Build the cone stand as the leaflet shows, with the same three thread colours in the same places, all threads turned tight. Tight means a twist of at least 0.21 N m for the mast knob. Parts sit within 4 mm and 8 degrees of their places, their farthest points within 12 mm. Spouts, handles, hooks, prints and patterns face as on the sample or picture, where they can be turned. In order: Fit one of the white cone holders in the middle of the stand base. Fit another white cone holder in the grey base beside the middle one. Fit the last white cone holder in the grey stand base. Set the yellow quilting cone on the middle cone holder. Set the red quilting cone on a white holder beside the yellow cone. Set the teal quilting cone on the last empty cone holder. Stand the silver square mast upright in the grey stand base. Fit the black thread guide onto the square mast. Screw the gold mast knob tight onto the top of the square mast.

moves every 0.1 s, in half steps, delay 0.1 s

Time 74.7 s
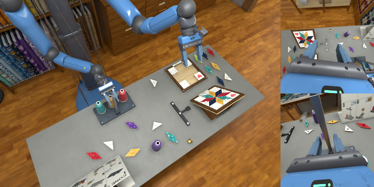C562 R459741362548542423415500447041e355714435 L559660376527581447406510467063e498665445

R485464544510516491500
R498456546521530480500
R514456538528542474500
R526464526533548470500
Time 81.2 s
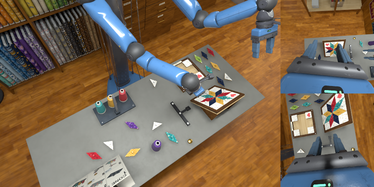C562 R578709367546584529553500415041e491670401 L645660389527581447406509467063e583665458

hold
hold
hold
hold
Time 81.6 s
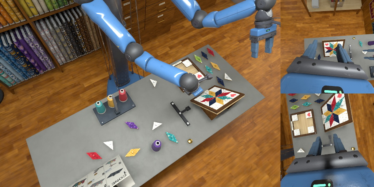C562 R578709367546584529553500415041e490670401 L645660389527581447406510467063e583665458

hold
hold
hold
R498500501 L498500501
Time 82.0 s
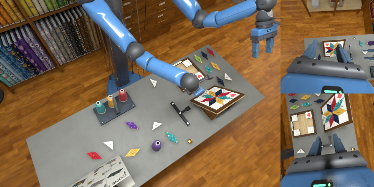C562 R578709367546584529553500415041e491670401 L645660389527581447406510467063e583665458

R500508500e500510500 L501508502e500508500
R502520501e500520500 L502520501e500520500
R502528501e500530500 L502528499e500528500
R500534500e500536500 L500536500e500536500
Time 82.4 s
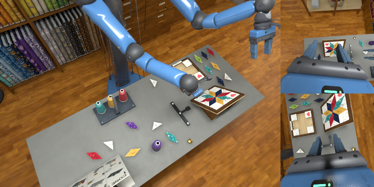C562 R578713367546584529553500415041e491674401 L645664389527581447406510467063e583669458

R498542499e500540500 L498542501e498542501
R498550501e498542501 L498550501e497546503
R498546501e500540500 L498544501e498544501
R500540500e500540500 L498540501e500540500
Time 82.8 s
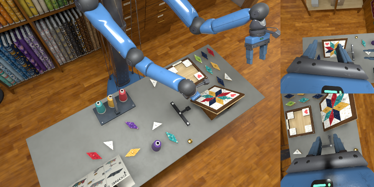C562 R578723367546584529553500415041e490683401 L645674389527581447406510467063e583679459

R500536500e500540500 L500538500e500538500
R501538502e500540500 L500540500e500540500
R500540500e500540500 L500540500e500540500
R500538500e500540500 L498538501e500540500
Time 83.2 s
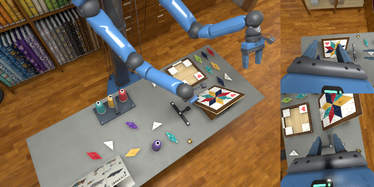C562 R578731367546584529553500415041e490690401 L645682389527581447406510467063e583686459

R500538500e500540500 L498538501e500540500
R498538501e500540500 L501536502e500540500
R498540501e500540500 L501540502e500540500
R500538500e500540500 L500538500e500538500
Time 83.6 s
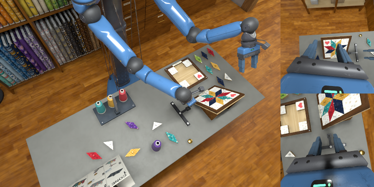C562 R578741367546584529553500415041e490701401 L645692389527581447406510467063e583697459

R500540500e500540500 L500540500e500540500
R500538500e500540500 L498536501e500540500
R500538500e500540500 L498538501e500540500
R501536502e500540500 L500538500e500540500
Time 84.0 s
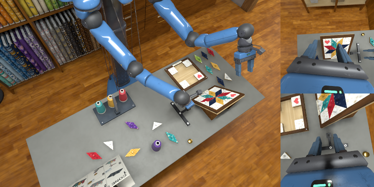C562 R578749367546584529553500415041e490708401 L645700389527581447406510467063e583704459

R499540502e500542500 L500542500e500542500
R498542501e500542500 L501540502e500542500
R500540500e500540500 L499540502e500540500
R500538500e500538500 L498538501e500540500
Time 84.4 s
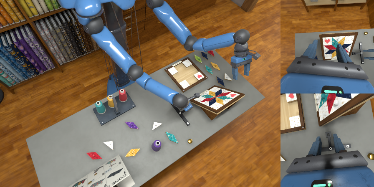C562 R578759367546584529553500415041e490719401 L645710389527581447406510467063e583715459

R500536500e500538500 L500536500e500538500
R498536501e500540500 L500534500e502536499
R500530500e500538500 L500530500e501534498
R500524500e502534499 L498524501e503528497
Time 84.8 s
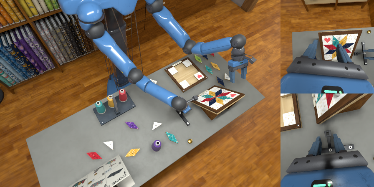C562 R578766367546584529553500415041e491726401 L645717389527581447406510467063e583721459

R500512500e500520500 L498514501e501518498
hold
hold
hold
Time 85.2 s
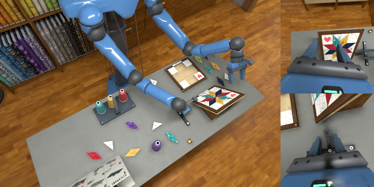C562 R578768367546584529553500415041e491730401 L645720389527581447406510467063e583725458

hold
hold
R500488500
R500478500
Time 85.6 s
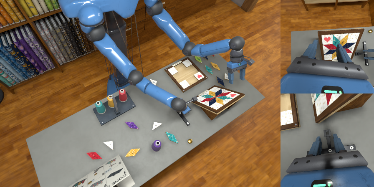C562 R578768367546584529553500415041e491730401 L645720389527581447406510467063e583725458

R500494500
R500518500
R500518500
hold
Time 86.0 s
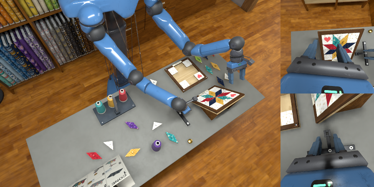C562 R578769367546584529553500415041e491730401 L645720389527581447406510467063e583726458

hold
hold
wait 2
R501502502
hold
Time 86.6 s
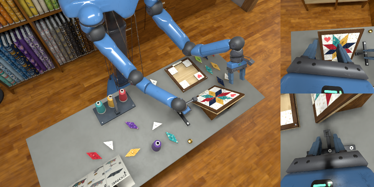C562 R579769367546584529553500415041e491730401 L645720389527581447406510467063e583726458

hold
hold
R498512501
R498526499
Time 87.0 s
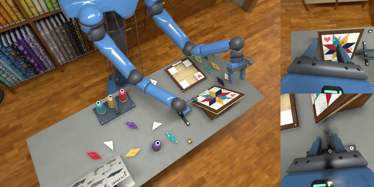C562 R579769367546584529553500415041e491730401 L645720389527581447406510467063e583726458

R498534499
R498534501
R500528500
R500518500
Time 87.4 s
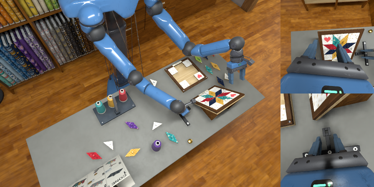C562 R578777367546584529553500415041e490731401 L645720389527581447406510467063e583726458

R500508500
hold
hold
R498498501500500500460
hold
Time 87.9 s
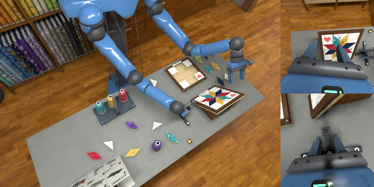C562 R578779367546584529553500415041e490731401 L645720389527581447406510467063e583726458

R500500500
hold
hold
hold
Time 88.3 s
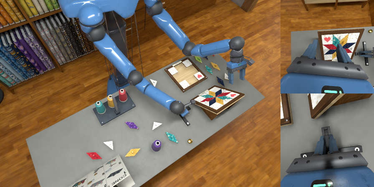C562 R578779367546584529553500415014e490731401 L645720389527581447406510467063e583726458

R500494500
R501478502
R503456503500502500500
R507434509500506500500
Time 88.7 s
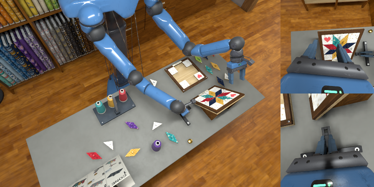C562 R578775367546584529553500415013e490731401 L645720389527581447406510467063e583726458

R511416511500510500500
R517408516500514500500
R522404521500518500500
R525406522500520500500
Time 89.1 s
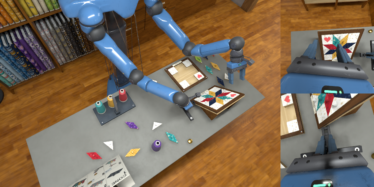C562 R582754370549584523543500410013e493729403 L645720389527581447406510467063e583726458

R525404522500520500500
R523404523500520500500
R523406523500520500500
R525404522500520500500
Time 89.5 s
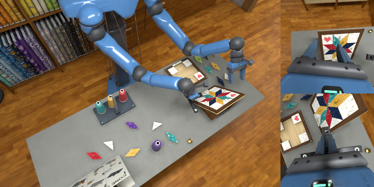C562 R587736374552584516530500405013e497725405 L645720389527581447406510467063e583726458

R525404522500520500500
R523406523500520500500
R522406521500520500500
R522410521499520498500
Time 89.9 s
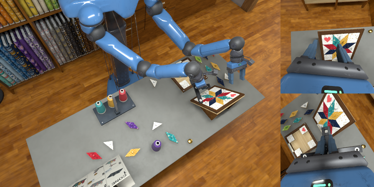C562 R593712379554584507512500401013e506710408 L645720389527581447406510467063e583726458

R520416519499518498500
R514434515500514500500
R509452512500510500500
R506476507
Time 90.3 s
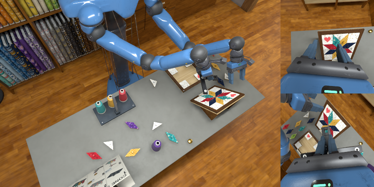C562 R596699383554584501502500400013e510702410 L645720389527581447406510467063e583726458

hold
hold
hold
R498498501 B499501498
B497502492
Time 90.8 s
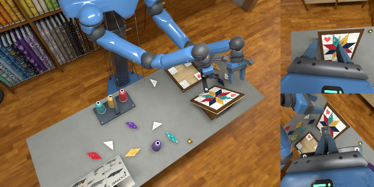C562 R597697383554584500501500400013e511699411 L645720389527581447406510467063e583726458

B495503482
R498498501 B492505472
B488507463
B486509455
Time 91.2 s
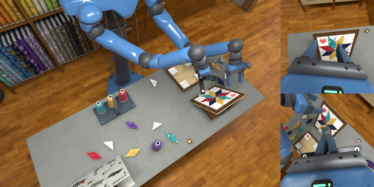C562 R591697379554584498496500400013e506699411 L639720383524581446405509472063e581726455

B484511447
B482513441
B480514435
L501498502 B479514430
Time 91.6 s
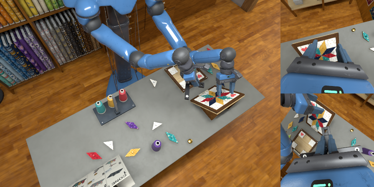C562 R568697368553584488478500403013e488699415 L616720362514581443401510490063e570726443

B478515425
B477516422
B476517421
B476516421
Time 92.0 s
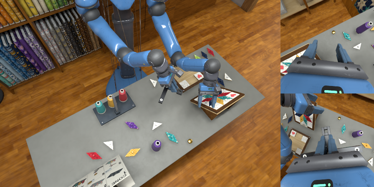C562 R540697360550584477458500409013e473699422 L586720345502581441401510510063e559725434

B476516422
B477516423
B478516426
B479515430
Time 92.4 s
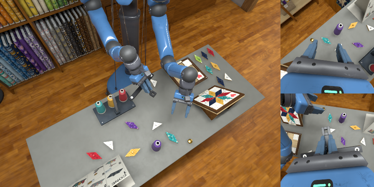C562 R505697359543584466438500422013e456699435 L546720334488581442406510534063e542725426

B481513436
B483511442
B485510449
B486509456
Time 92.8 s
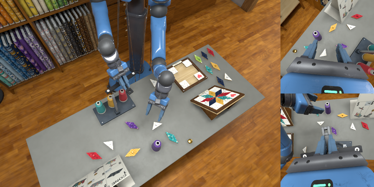C562 R477697364535584458423500436013e444699448 L512720331476581446415510552063e527725422

B489507464
B492505473
B495503483
B498501493
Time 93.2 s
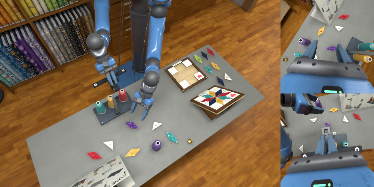C562 R461697370530584454416500446013e438699458 L492720333470581449422510562063e517725422

hold
hold
hold
hold
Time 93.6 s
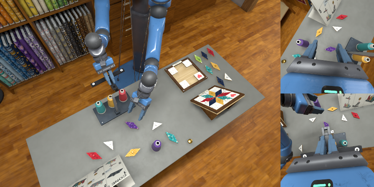C562 R460697370529584454416500446013e438699458 L491720333470581449422510562063e517725422

hold
R483512507
R465528510500502500500
R463534508
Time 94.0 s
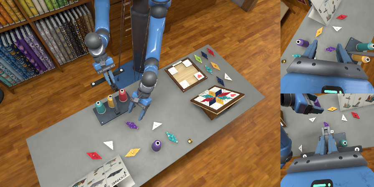C562 R459698371529584454416500446013e437701458 L491720333469581449422510562063e517725422

R471530506
R485518504
hold
hold
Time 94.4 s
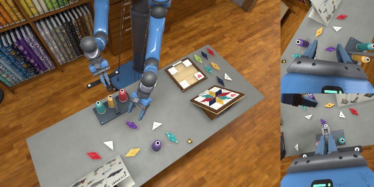C562 R453704372529584454415500447013e433707460 L491720333470581449422510562063e517725422

hold
hold
R506498492
R512500482
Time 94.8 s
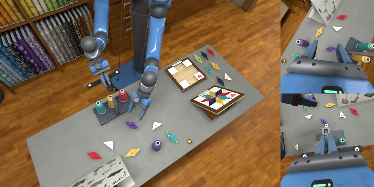C562 R453704372529584454415500447013e434707460 L491720333470581449422510562063e517725422

R516500477
R516504477
R512512482
R508522490
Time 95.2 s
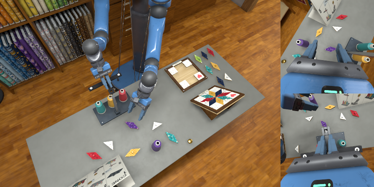C562 R456705367529584454415500447013e435703459 L491720333470581449422510562063e517725422

R503528497
R500528500
R500524500
R501518502499500498500
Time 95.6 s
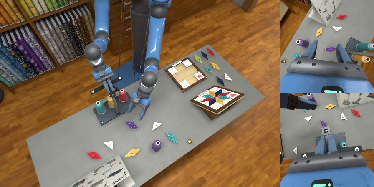C562 R457711366529584454415500447013e436706459 L491720333470581449422510562063e517725422

R501512502490500492500
R499506502480500487500
R499506502477500485500
R499506502477500485500
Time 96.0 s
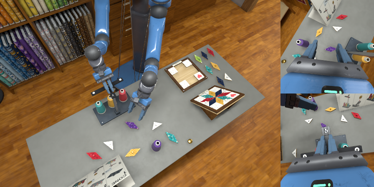C562 R457713366534576445415500447013e434718463 L491720333470581449422510562063e517725422

R499504502487500491500
hold
hold
R502500499500500500515 L500500500500500500493
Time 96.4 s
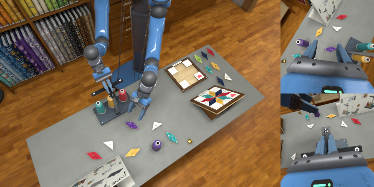C562 R457714366538569439415500447013e432722465 L491720333470581449422510562063e517725422

L500500500
hold
R500500500
L501498502500500500493
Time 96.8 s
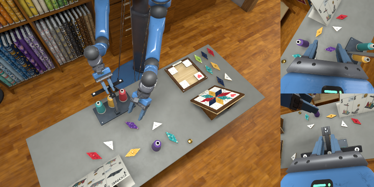C562 R457714366538569439415500447028e433722465 L491720333470581449422510562056e517726422

hold
R499496502 L504500499500500500497
R496476507 L523510494499494502500
R489454513 L547522489499488502500
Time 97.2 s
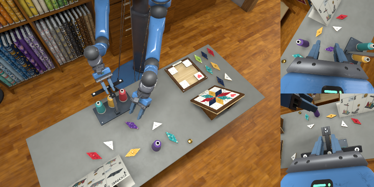C562 R457714366538569439415500447028e432722465 L491720333470581450422510562046e517725422

R469444517500504500500 L569534485497484505500
R445444517500508500500 L584540481495480505500
R421462513500510500500 L590542480495478505500
R405480509500514500500 L590544480497478505500
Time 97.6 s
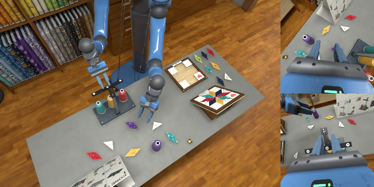C562 R450703369536569438414500450028e429718463 L505727329473579444415508552046e524731424

R398486507500516500500 L592546479497478505500
R398488505500516500500 L591544477495478505500
R398488505500516500500 L594544478493478506500
R400488507500516500500 L594544478493478504500
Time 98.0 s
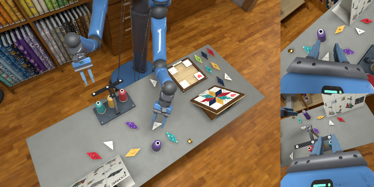C562 R425699371528569433408500461028e415717464 L528738323481576438406505535046e535737428

R405488508500516500500 L594544478495478504500
R413490507500514500500 L594542478495478504500
R431492504500512500500 L592542481495478504500
R451494503500508500500 L592544481493478504500
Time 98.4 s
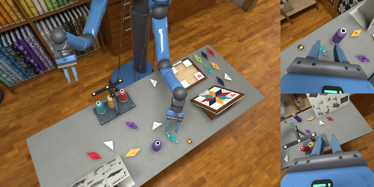C562 R405697373521569431404501472028e406715465 L549748318489572432402503519046e543738430

R474496503 L594544478492478502500
L594544478494480502500
L588546480494480502500
L576548483494482502500
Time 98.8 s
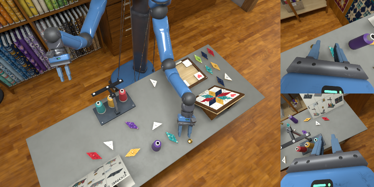C562 R400696373519569430403501474028e405715466 L567757314497570428400501505046e548737431

L553544490496488501500
L528536495496492501500
L510520499
L502506501
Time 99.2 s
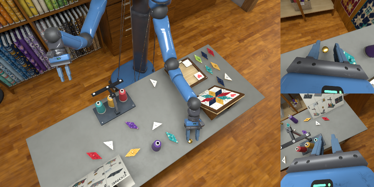C562 R400696373519569430403501474028e405715466 L579767311504567426400500495046e552735430

L500498500
hold
L498500501
L498512499
L498526499
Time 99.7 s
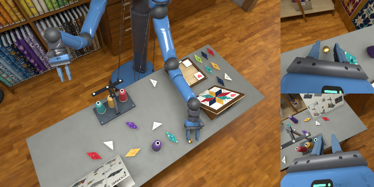C562 R400696373519569430403501474028e405715466 L580768311504567426400500494046e552735430

L498534499
L500536500
L500528500
L501518502
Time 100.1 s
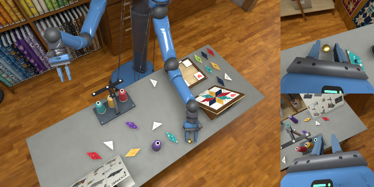C562 R400696373519569430403501474028e405715466 L579776311504567426400500494046e552735430

L501508502
hold
L500498500
hold
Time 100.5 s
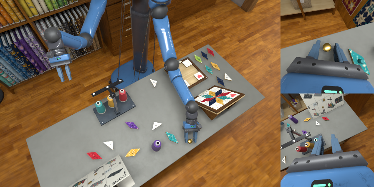C562 R400696373519569430403501474028e405715466 L579778311504567426400500494046e552735430

L500500500500500500460
L500500500500500500460
L500498500500500500460
hold
L501498502500500500460
L501500502500500500471
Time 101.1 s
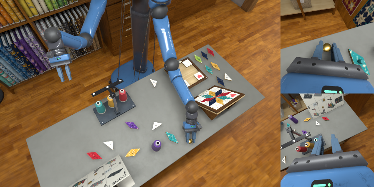C562 R400696373519569430403501474028e405715466 L579778311504567426400500494027e552734430

L500496500
L500480500
L500460500
L498442501
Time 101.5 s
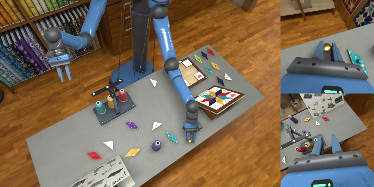C562 R400696373519569430403501474028e405715466 L579775311504567426400500494027e552735430

L499432502
L501438502
L502454499
L500476500
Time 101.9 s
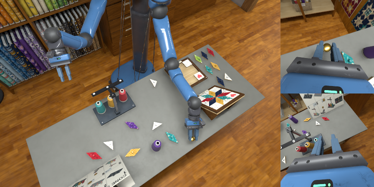C562 R400696373519569430403501474028e405715466 L579761311504567426400500494027e552733430

L500492500
hold
hold
hold
R501494502 L500492500
